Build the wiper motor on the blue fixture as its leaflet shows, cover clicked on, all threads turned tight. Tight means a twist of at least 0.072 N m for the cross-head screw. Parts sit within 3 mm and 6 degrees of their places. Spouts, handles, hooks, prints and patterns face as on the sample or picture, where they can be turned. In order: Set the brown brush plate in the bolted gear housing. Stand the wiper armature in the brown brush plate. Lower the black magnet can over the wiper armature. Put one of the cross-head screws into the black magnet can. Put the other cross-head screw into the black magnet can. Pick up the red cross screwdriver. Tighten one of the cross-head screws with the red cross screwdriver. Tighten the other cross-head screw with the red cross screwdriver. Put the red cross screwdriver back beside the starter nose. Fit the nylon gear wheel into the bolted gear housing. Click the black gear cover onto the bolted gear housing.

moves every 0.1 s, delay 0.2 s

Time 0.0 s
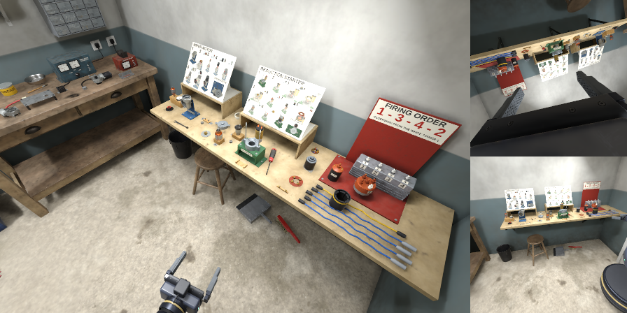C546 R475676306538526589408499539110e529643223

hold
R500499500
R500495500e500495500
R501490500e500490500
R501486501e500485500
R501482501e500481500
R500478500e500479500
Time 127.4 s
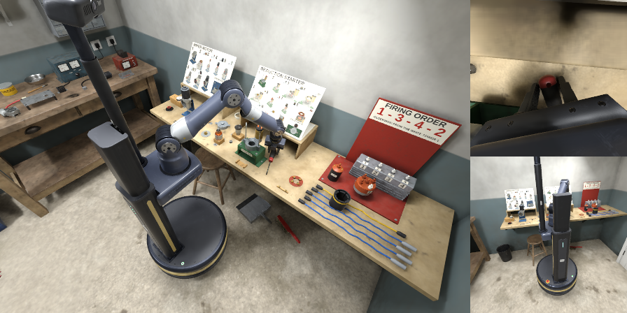C546 R560733485504598519595502468038e498617457

hold
R499499499500500500497
hold
hold
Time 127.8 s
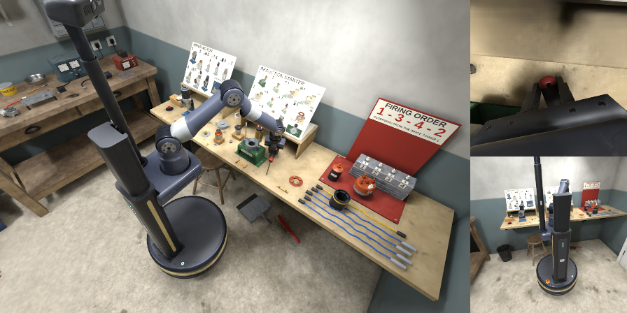C546 R559733485505598519595502468035e498617457

hold
R499496499
R499490498498500501500
R499482496496500501500
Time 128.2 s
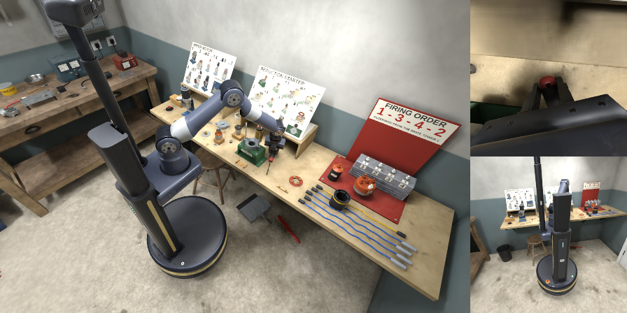C546 R559732485504598519595502468033e498617457

R498475494494500501500
R497472492492500503500
R496472491490500504500
R495474489488500504500
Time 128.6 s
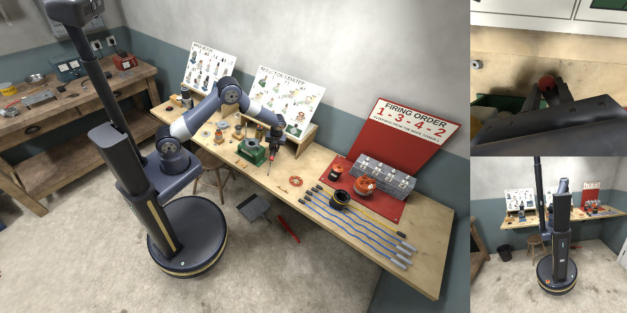C546 R559723482501600510595502468033e494612457

R495474487487500504500
R495477485486500505500
R495479486486500505500
R494480485486500505500
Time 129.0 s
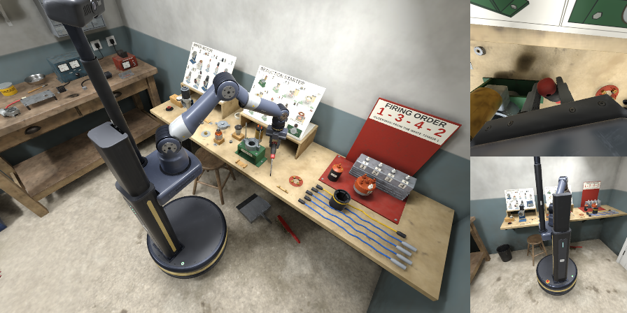C546 R557712477495599491595502468033e492610459

R494482485486500505500
R494484485486500505500
R494486486486500505500
R494487485486500505500
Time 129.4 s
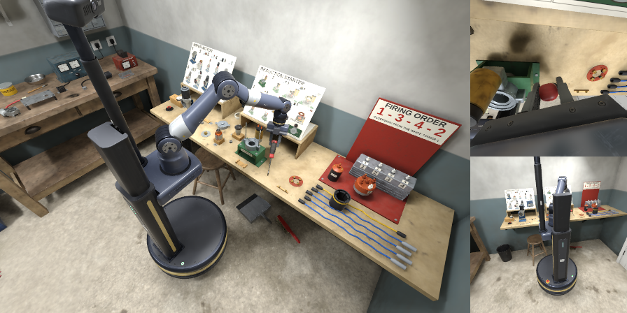C546 R555704470488594470595502467033e491610462

R494488486487500505497
R495490489489500504496
R497493492492500502509
R498496495495500501500
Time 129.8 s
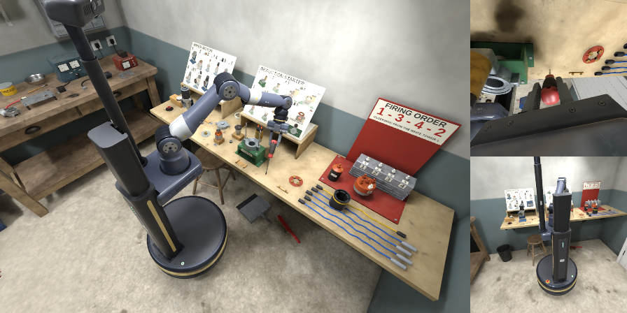C546 R553699465481586452594502467032e493613464

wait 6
R499500499
hold
R499500499
hold
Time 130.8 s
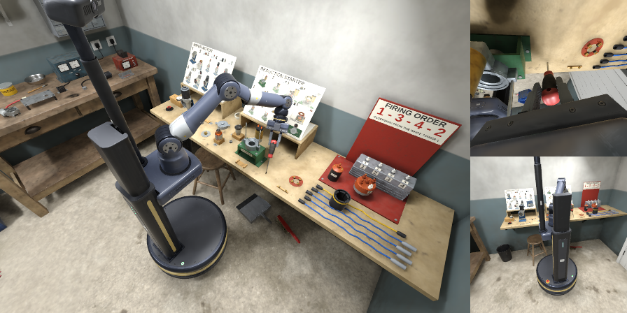C546 R552698463480583448594502467032e493614465

hold
R499499499500500500490
hold
hold
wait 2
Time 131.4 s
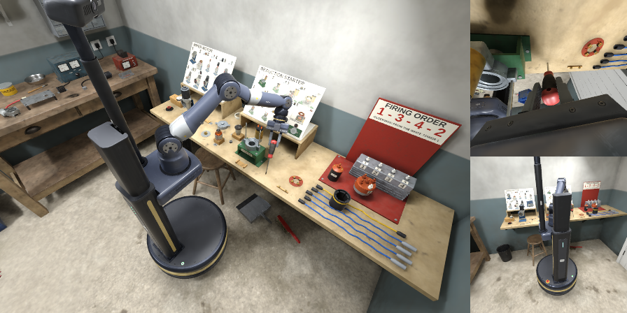C546 R552698463480583448594502467031e493614465

R499493500
R499483500500499500500
R498469502500495501500
R496456505499490502500
R492445509497485504500
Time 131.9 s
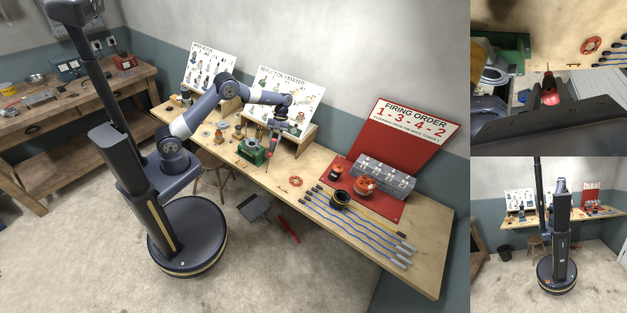C546 R552691464482583448595502470031e491611464

R487441511496481505500
R480441515497479506500
R473444519497478507500
R466453523498477508500
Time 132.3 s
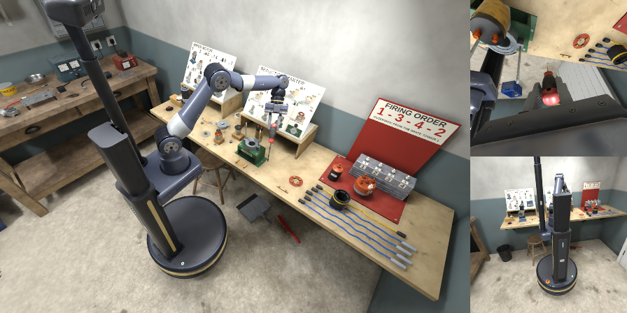C546 R547667469491580441600509497031e479600466

R459462526499477509500
R453471529500477510500
R450479532501477510500
R450484534502477509500
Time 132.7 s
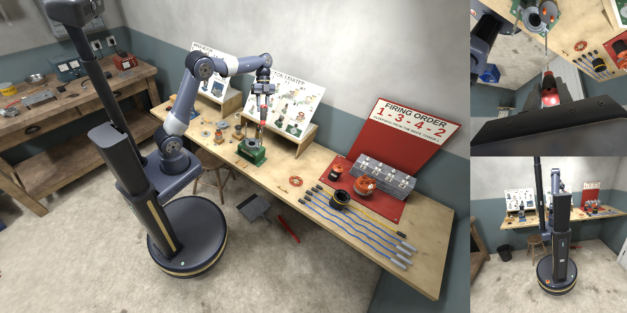C546 R529650480502579439593521531031e462589466

R450486536504477509500
R450488538505477510500
R451489538506478509500
R451489540507478509500
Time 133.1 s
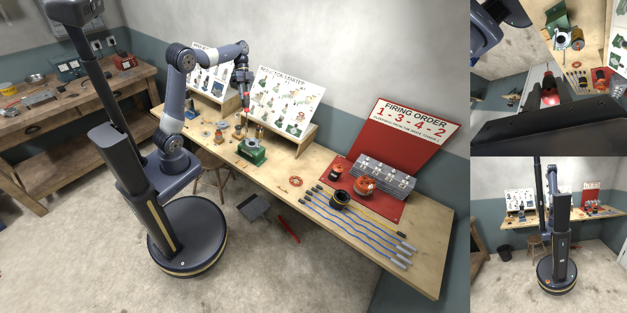C546 R507643496512583445572531563031e446582464

R452489540508478509500
R452489541508477509500
R451488541508477509500
R451488541508477508500
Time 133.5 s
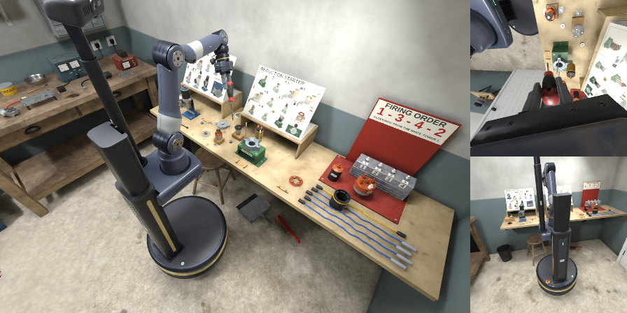C546 R486638513517590460541530586031e436580462

R451488540509476508500
R448488540509476509500
R447489539509476509500
R448492539508476508500
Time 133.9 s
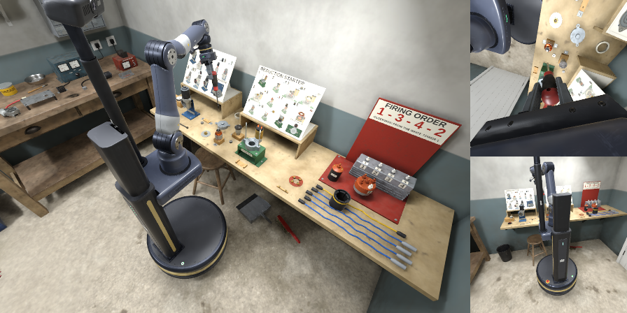C546 R463633530517596478503522598031e431579462

R447495539508475508500
R448503540508476507500
R450511540507478507500
R457520539505482506500
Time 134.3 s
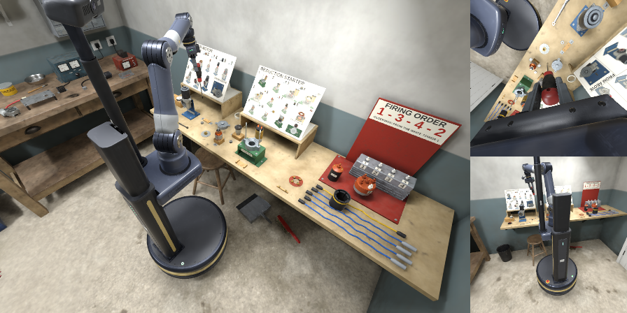C546 R440631547511599495465509593031e427580466

R467524535504486505500
R478522527503491504500
R488518518502495502500
R495514512
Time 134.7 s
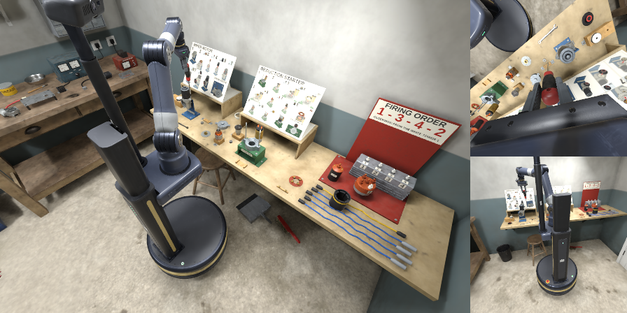C546 R425640561504600502445501583031e424583476

R498510507
R500505503
hold
R501499499501500500500
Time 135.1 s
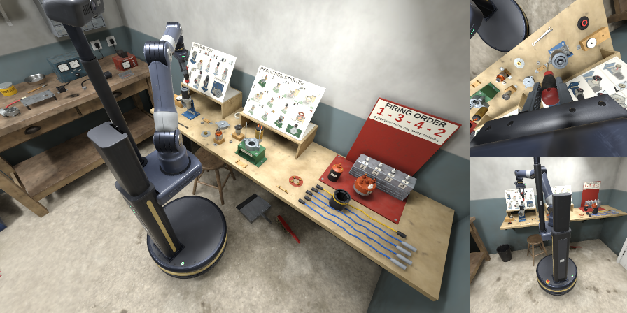C546 R423645565504600503443500582031e423585479

hold
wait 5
R502499498
hold
hold
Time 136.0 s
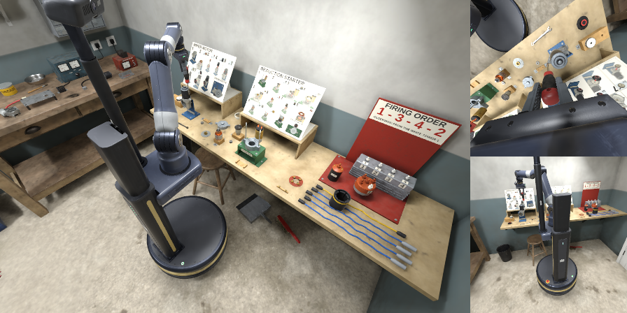C546 R423645565504600503443499582031e423585479

hold
R501501502500499500500
R501503505500498500500
R500504503500498500500
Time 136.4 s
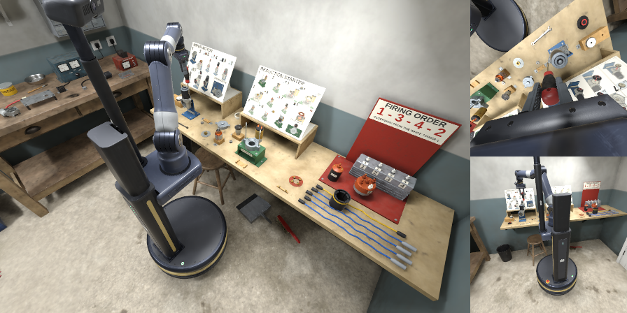C546 R423646566504600503443499582031e424585479

R500504500500498500500
R501503498
R501502499500499500500
R501502499
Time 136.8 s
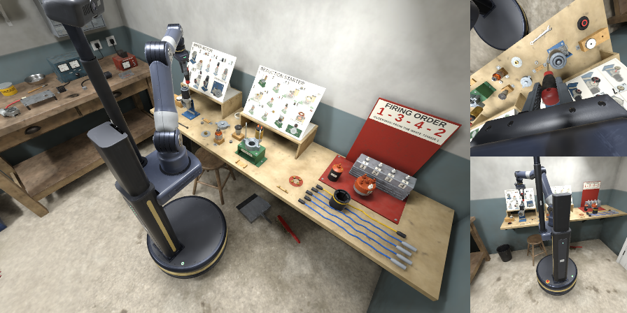C546 R423648567504600503441500581031e424586480

R500504498
R501504498
R501504498500501499500
R501504499499507499500
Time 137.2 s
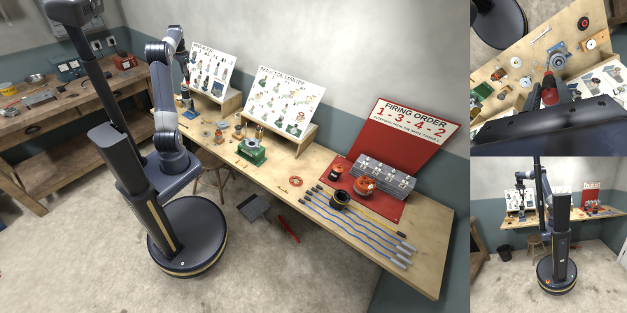C546 R423649567503600504440499580031e424585480

R501505500499515500500
R501505500499524500500
R500505501499534500500
R500505501499543500500
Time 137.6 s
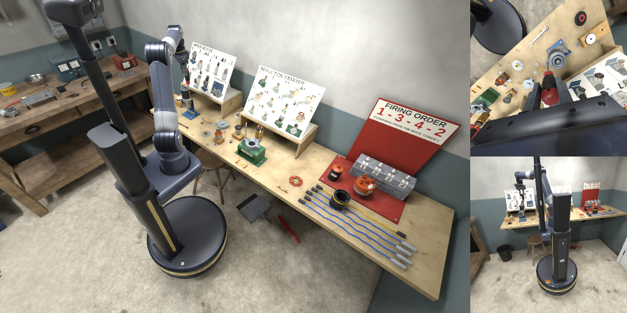C546 R423649567504600503459499591031e423586481

R501505502499550500500
R501505502500553500500
R502505502500553500500
R503505502500553500500
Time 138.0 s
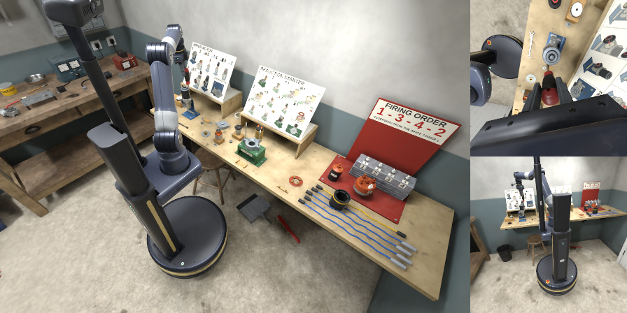C546 R423649568506600498529500596031e423588485

R504505502500554501500
R504505501501553500500
R504504501501553500500
R504504501501553500500
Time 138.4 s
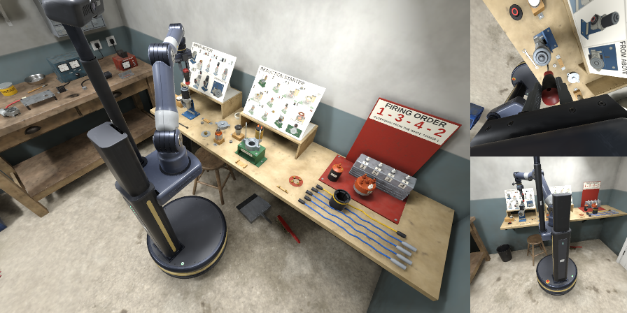C546 R424649569503600493589500546031e424590489

R505504500501553499500
R505504499501554499500
R505504498501553499500
R504504498500553498500
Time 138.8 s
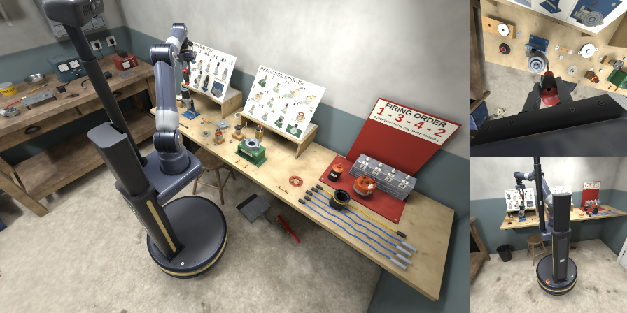C546 R425649569498600492595499468031e426591490

R504504497500553498500
R504504496500554498500
R503504495500554498500
R502504496499553498500
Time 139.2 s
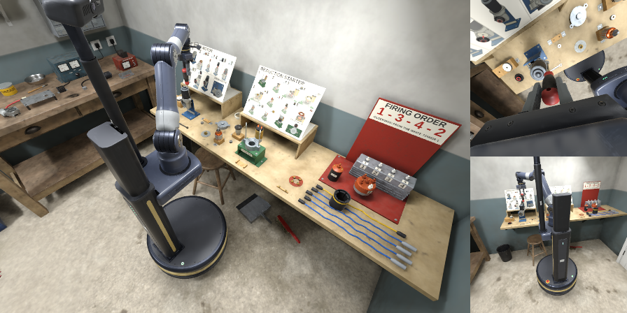C546 R426649569494600495543498410031e427590487

R502504495499553499500
R501504495499553499500
R500504495499553499500
R499504496499553499500
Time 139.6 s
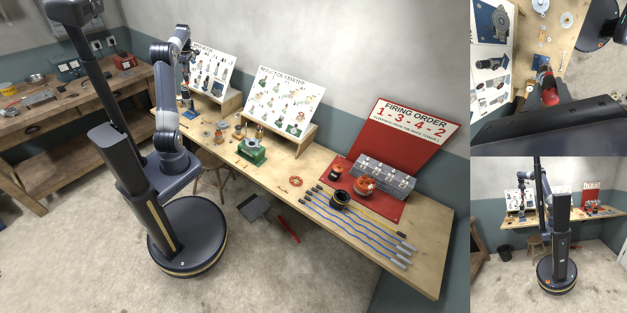C546 R427649567493600499466497406031e427587484

R498504496499552499500
R498504497499547499500
R499504498499538499500
R500504498499522500500
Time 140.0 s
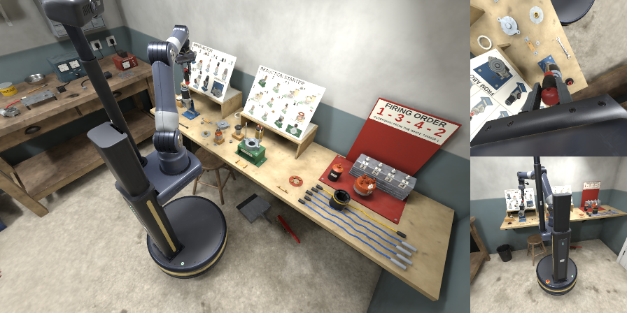C546 R426649566495600502410497456031e426586480

hold
hold
R501504499
R501503499
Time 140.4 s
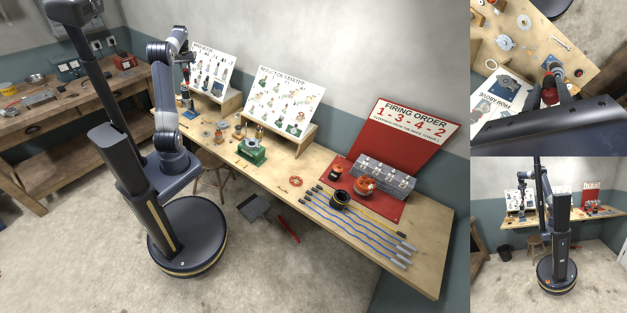C546 R425649566496600503403497474031e426585480

R501500499
R501497499499498499500
R502496499499484499500
R503497499500468500500
R504499500500457500500
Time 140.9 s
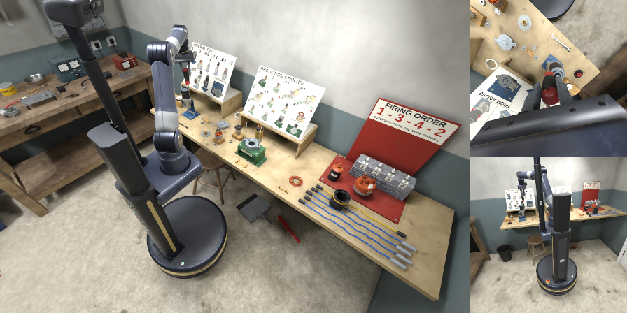C546 R425648566496600501407497464031e426586481

R503499501500449500500
R502499502500446500500
R502499502500446501500
R502499501500446501500
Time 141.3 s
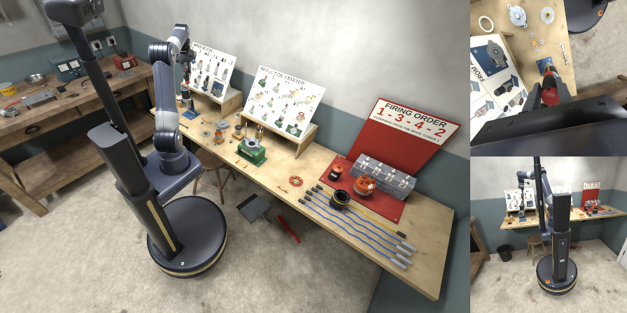C546 R427648567495600498455496411031e426587484

R501499502500445501500
R500499502500446500500
R499499502501446500500
R498499502501445501500
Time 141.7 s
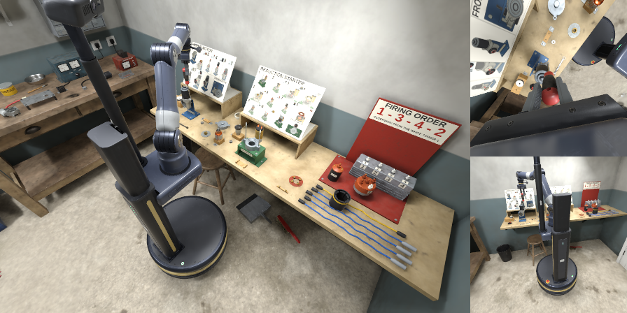C546 R427648568496600494535496406031e427590487

R498500501500445501500
R498500500500445500500
R497499500500446500500
R497499499500445500500
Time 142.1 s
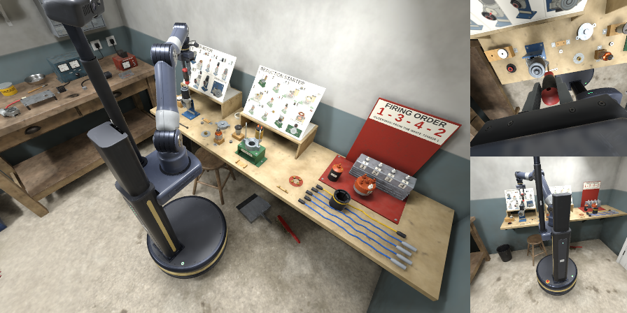C546 R426648570498600493589499454031e426591489

R497499498500445500500
R497499497500446500500
R498499497500445500500
R498499497500445500500
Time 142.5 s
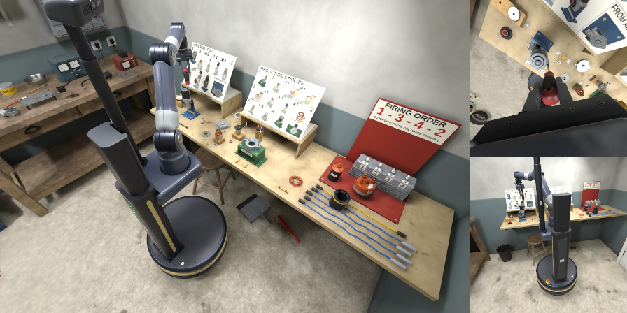C546 R424648570503600494590500544031e424590488

R498499496500445500500
R499499495500446500500
R499499495500447500500
R500499495500452500500
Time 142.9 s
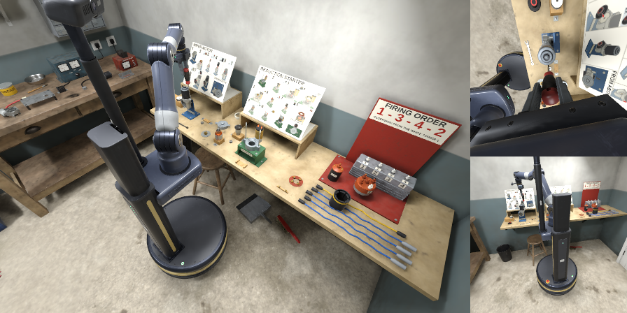C546 R423648568504600498529501596031e423588485

R500500496500461500500
R501502497500477500500
R501504499500495500500
R501504501500517500500
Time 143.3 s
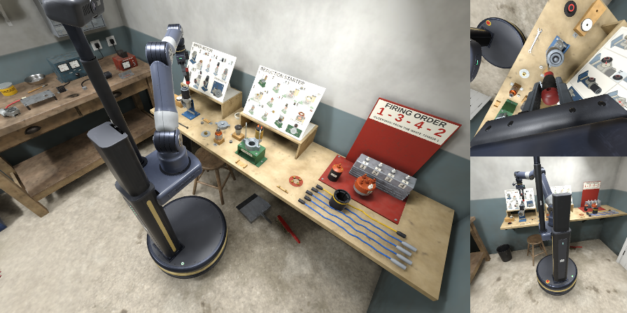C546 R423648567504600501473500596031e423587482

R501505502500536500500
R501505502500547500500
R502505502500552500500
R502505502500555500500
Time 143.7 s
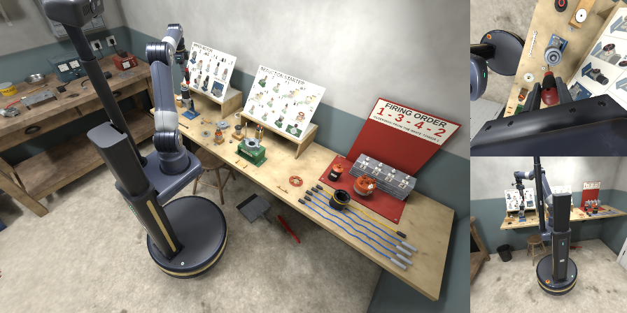C546 R423648568504600499516500599031e423588484

R503505502500556500500
R504505502500556500500
R504505501500556500500
R504505500500555500500
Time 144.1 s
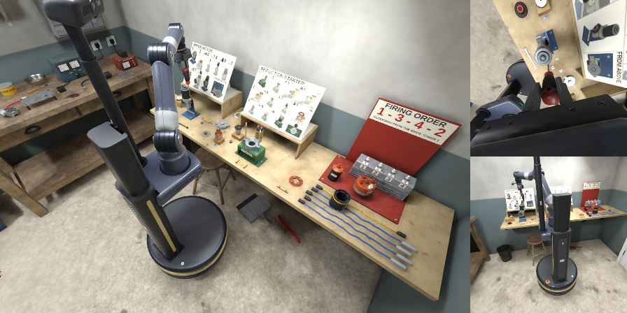C546 R424648569504600495583500555031e424590488

R504505499500556500500
R504505499500555501500
R504505498500556501500
R504505497500556500500
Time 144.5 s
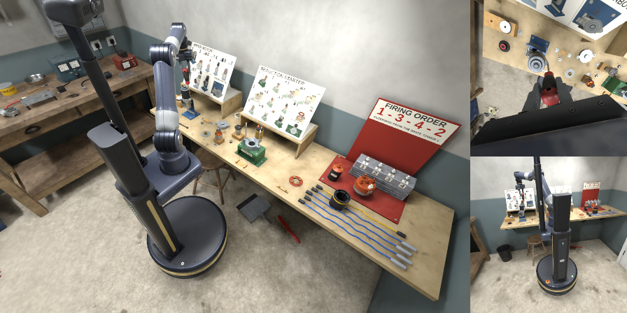C546 R426648570500600493597498477031e425591489

R503505497500556500500
R502505496500556500500
R502505496500557501500
R501505496500556501500
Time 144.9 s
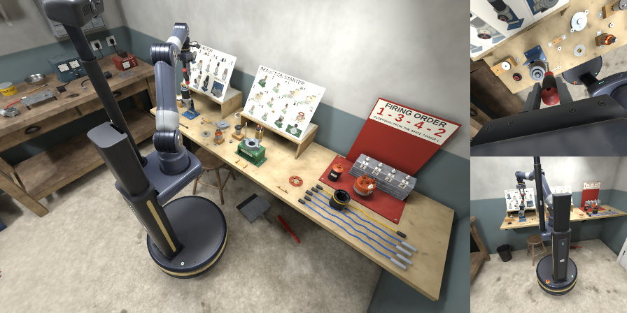C546 R427648569497600495549497413031e426590487

R500505496500556500500
R499505496500556500500
R499505496500556500500
R498505497500555500500
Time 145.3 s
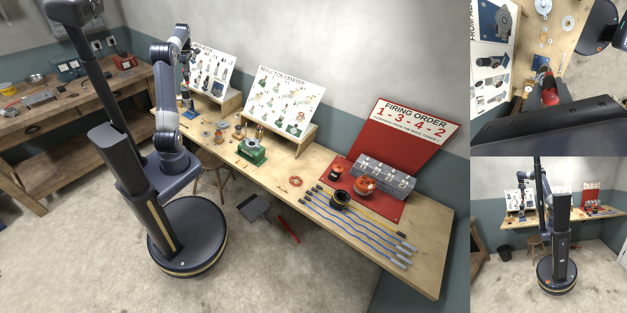C546 R427648567495600498468497405031e427588484

R497505497500555500500
R498505498500549500500
R499504498500540500500
R499504499500525500500
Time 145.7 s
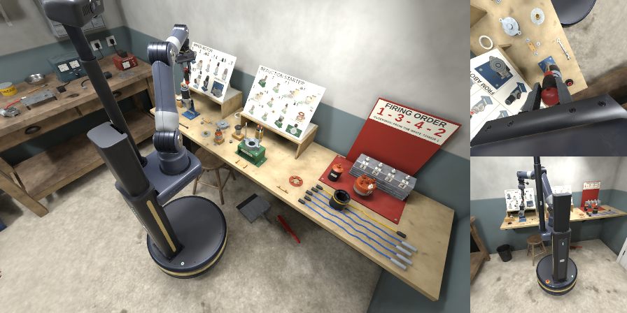C546 R426648566496600501411497454031e426586481

hold
hold
hold
R501501500500498500500
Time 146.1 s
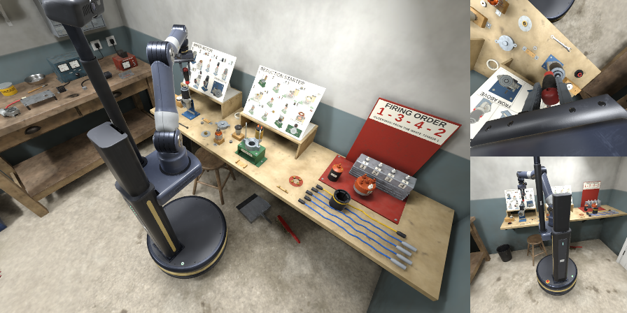C546 R425648566497600502404497474031e426586480

R501498500500493500500
R502496500500481500500
R503495500500469500500
R502496500499458500500
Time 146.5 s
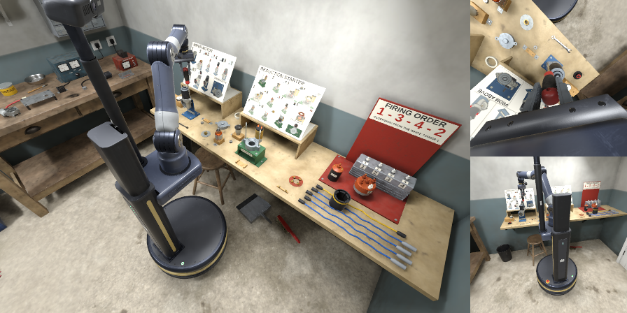C546 R425648566496600502406497465031e426586481

R501497501499451500500
R501497501500447500500
R501497501500447499500
R500497500500448499500
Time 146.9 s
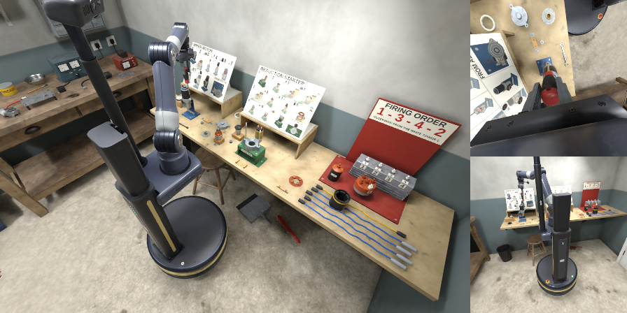C546 R426647567495600498448496415031e426587483

R498497500500447499500
R499498499500447499500
R499498498500447499500
R499498497501448500500
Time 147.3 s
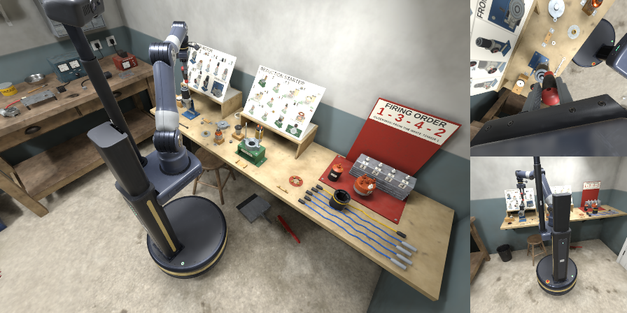C546 R426646568499600496536497407031e425588485

R499499497501447500500
R500499497500448500500
R500499498500447500500
R501499498500446500500
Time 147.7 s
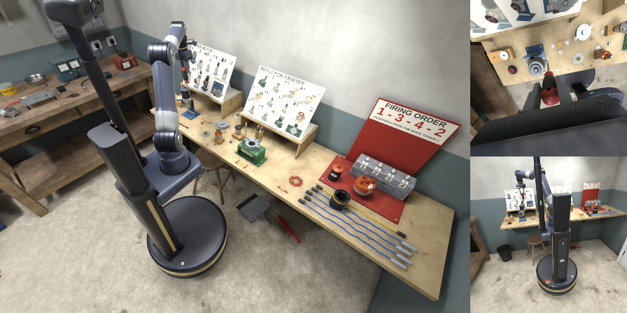C546 R425645567500600497592498460031e425588484

R501499498500447500500
R501499498500447501500
R501499498500448501500
R501499498500448500500
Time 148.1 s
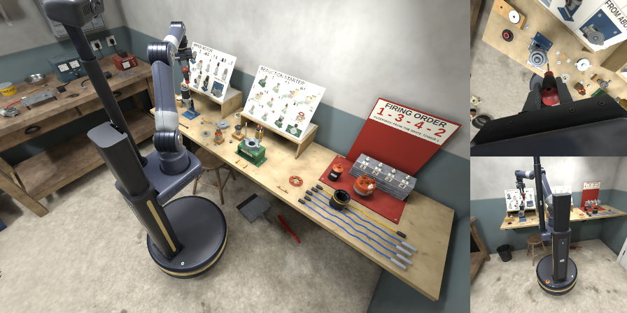C546 R425645567500600498592500540031e425587483

R500499498500447500500
R500499498500447500500
R501499498500448500500
R501499498500448501500
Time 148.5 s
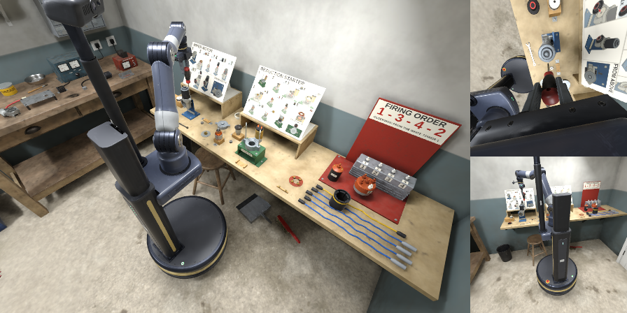C546 R425645567500600499535501594031e425587483

R500499498500448501500
R500499498501454500500
R500499498501462500500
R500499498500478500500
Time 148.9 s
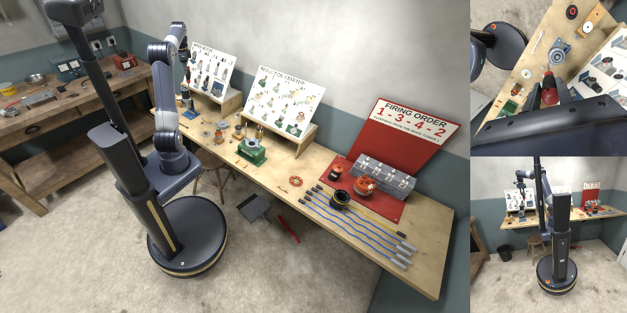C546 R425646566499600499461500592031e425587482

R501499499500493500500
hold
hold
hold
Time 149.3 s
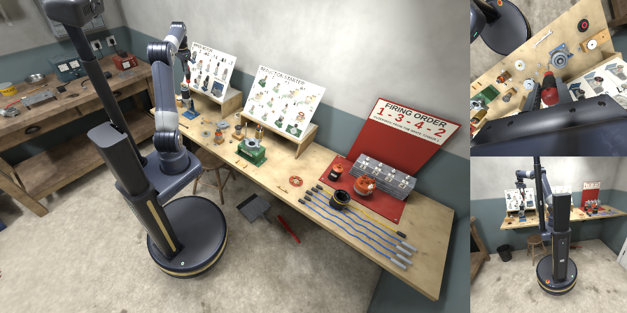C546 R425645566499600499444500583031e425587482

R499500502500490500500
R499502506500479500500
R499503504500472500500
R500502500500469500500
R500501498501471500500
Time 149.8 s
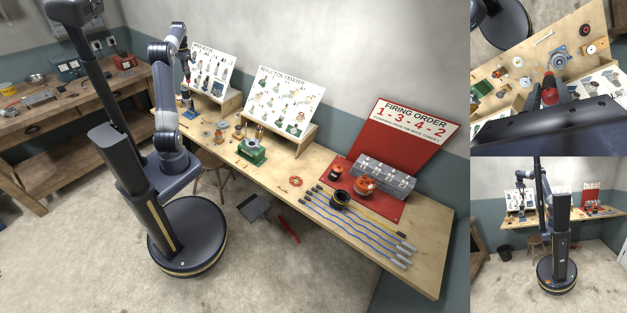C546 R425646568499600499428500569031e425588484

R500502498501477500500
R501502499500487500500
R501502499
R501503499500499500500
